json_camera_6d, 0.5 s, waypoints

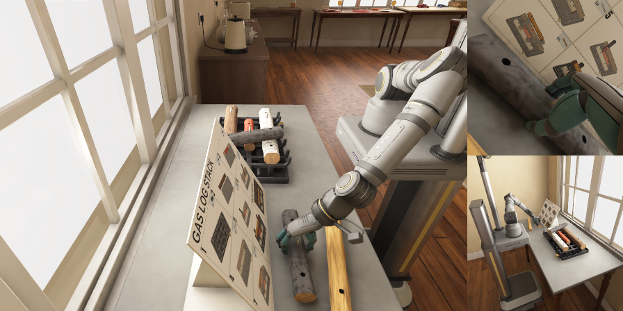R 156 235 670, 1 83 56, -100 -1 4, 40, tips 13 13 104, 18 65 105, 3 65 105. Base. Camera 1373, -1 -83 -56
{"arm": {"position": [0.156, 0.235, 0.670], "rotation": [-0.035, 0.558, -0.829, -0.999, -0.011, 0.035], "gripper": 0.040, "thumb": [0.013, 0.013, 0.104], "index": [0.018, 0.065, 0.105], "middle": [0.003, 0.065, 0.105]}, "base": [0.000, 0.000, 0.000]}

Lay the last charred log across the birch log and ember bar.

{"arm": {"position": [0.152, 0.137, 0.627], "rotation": [-0.035, 0.563, -0.826, -0.999, -0.016, 0.031], "gripper": 0.025, "thumb": [0.014, 0.029, 0.101], "index": [0.017, 0.055, 0.103], "middle": [0.003, 0.059, 0.104]}, "base": [0.000, 0.001, 0.000]}
